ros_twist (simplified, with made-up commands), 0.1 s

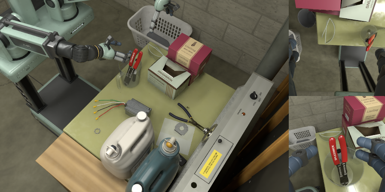R 533 107 257, 24 84 -49, 96 -27 2, 62, tips 0 -40 139, 12 39 140, -12 38 140. L 598 304 324, 1 0 -100, 0 -100 0, 126, tips 0 75 145, 12 -74 147, -12 -74 147. Camera 1106 -534 1256, -30 42 -86, 80 60 2

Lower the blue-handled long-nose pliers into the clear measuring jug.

right_twist: {linear: {x: 0.121, y: -0.014, z: -0.072}, angular: {x: -0.17, y: 0.17, z: -0.35}}
right_gripper: {position: 0.040}
right_thumb: {thumb_x: 0.000, thumb_y: 0.060, thumb_z: -0.040}
right_index: {index_x: 0.000, index_y: 0.000, index_z: 0.000}
right_middle: {middle_x: 0.000, middle_y: 0.000, middle_z: 0.000}
left_twist: {linear: {x: 0.000, y: 0.000, z: 0.000}, angular: {x: 0.00, y: 0.00, z: 0.00}}
left_gripper: {position: 0.126}
left_thumb: {thumb_x: 0.000, thumb_y: 0.000, thumb_z: 0.000}
left_index: {index_x: 0.000, index_y: 0.000, index_z: 0.000}
left_middle: {middle_x: 0.000, middle_y: 0.000, middle_z: 0.000}
